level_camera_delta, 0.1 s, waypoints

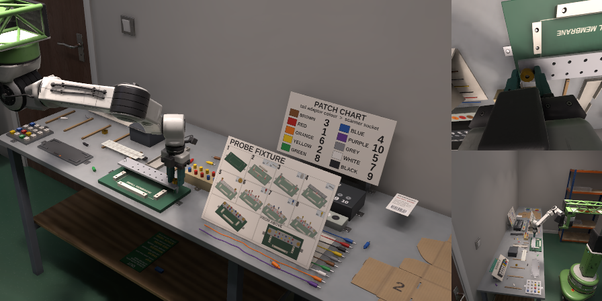R -155 1012 1578, 0 100 0, -85 0 53, 33. Base. Camera 1079, 1 49 87, 100 -3 0

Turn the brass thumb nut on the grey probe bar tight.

R500500500500501500467 B500500500
